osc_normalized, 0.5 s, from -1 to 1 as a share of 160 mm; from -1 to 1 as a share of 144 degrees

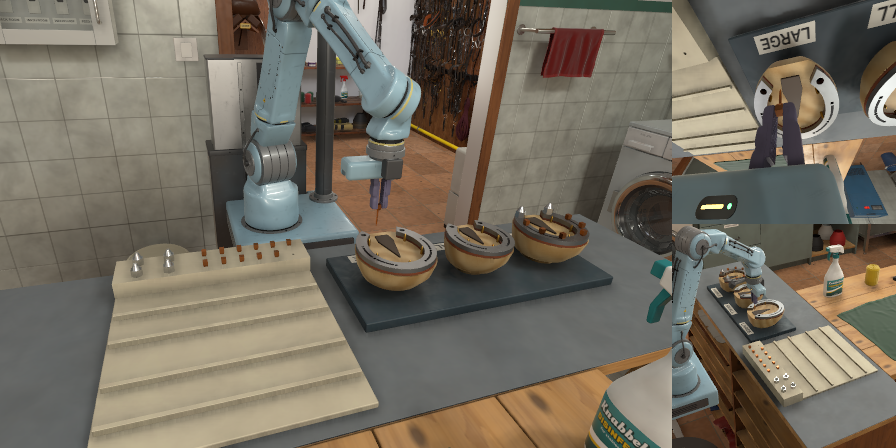R 459 136 163, 0 -1 -100, -1 100 -1, 8. Base. Camera 1159 -196 486, -85 30 -44, 31 95 3

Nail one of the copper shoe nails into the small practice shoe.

[0.247, 0.662, 0.010, 0.000, 0.000, 0.000, 0.99, 0.000, 0.000, 0.000]
